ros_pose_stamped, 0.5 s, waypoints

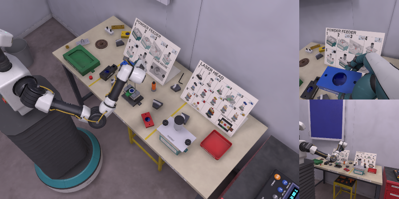R 547 -306 312, -8 66 -75, 99 11 0, 50, tips 15 15 124, 24 79 125, 6 79 125, -10 43 56, -22 42 51. Base. Camera -75 -1106 1503, 38 40 -84, 72 -69 0
pose: {position: {x: 0.5470, y: -0.3064, z: 0.3115}, orientation: {x: -0.622, y: -0.698, z: -0.237, w: 0.265}}
gripper: {position: 0.0499}
thumb: {thumb_x: 0.0151, thumb_y: 0.0145, thumb_z: 0.1245}
index: {index_x: 0.0237, index_y: 0.0794, index_z: 0.1255}
middle: {middle_x: 0.0058, middle_y: 0.0794, middle_z: 0.1253}
ring: {ring_x: -0.0103, ring_y: 0.0430, ring_z: 0.0559}
little: {little_x: -0.0220, little_y: 0.0422, little_z: 0.0507}
base: {forward: 0.0000, left: 0.0000, turn_left: 0.000}

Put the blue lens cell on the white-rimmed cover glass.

pose: {position: {x: 0.5566, y: -0.3911, z: 0.2622}, orientation: {x: -0.655, y: -0.661, z: -0.258, w: 0.259}}
gripper: {position: 0.0355}
thumb: {thumb_x: 0.0191, thumb_y: 0.0486, thumb_z: 0.1154}
index: {index_x: 0.0218, index_y: 0.0621, index_z: 0.1225}
middle: {middle_x: 0.0055, middle_y: 0.0622, middle_z: 0.1209}
ring: {ring_x: -0.0106, ring_y: 0.0425, ring_z: 0.0557}
little: {little_x: -0.0214, little_y: 0.0414, little_z: 0.0514}
base: {forward: 0.0000, left: 0.0001, turn_left: 0.000}
